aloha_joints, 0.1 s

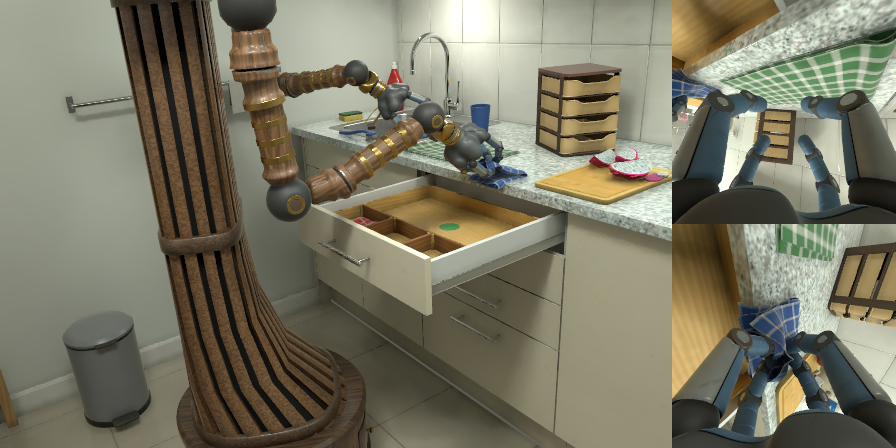R joints -90 0 74 115 7 -63 36, 703 -24 951, 72 33 -61, 68 -46 57, 5, tips 0 -14 174, 11 0 172, 3 11 172, -10 -4 172. L joints 96 56 -117 137 17 -58 4, 603 289 1019, 76 -15 -64, -37 70 -61, 72, tips 0 46 179, 46 0 179, 0 -46 179, -46 0 179. Torso joints 455. Base. Camera 101 -1552 1413, 9 93 -35, 99 -13 -8
[1.677, 0.981, -2.046, 2.388, 0.292, -1.009, 0.069, 0.37, 0.000, 0.046, 0.179, 0.046, 0.000, 0.179, 0.000, -0.046, 0.179, -0.046, 0.000, 0.179, -1.566, 0.007, 1.285, 2.007, 0.125, -1.096, 0.629, 0.02, 0.000, -0.014, 0.174, 0.011, 0.000, 0.172, 0.003, 0.011, 0.172, -0.010, -0.004, 0.172, 0.455, 0.000, 0.000, 0.000]

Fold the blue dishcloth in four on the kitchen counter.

[1.678, 0.981, -2.047, 2.388, 0.292, -1.008, 0.069, 0.37, 0.000, 0.046, 0.179, 0.045, 0.000, 0.179, 0.000, -0.046, 0.179, -0.046, 0.000, 0.179, -1.585, -0.093, 1.244, 2.006, 0.157, -1.025, 0.725, 0.00, 0.000, 0.005, 0.161, -0.017, 0.000, 0.151, 0.000, -0.016, 0.152, 0.017, 0.000, 0.152, 0.455, 0.000, 0.000, 0.000]
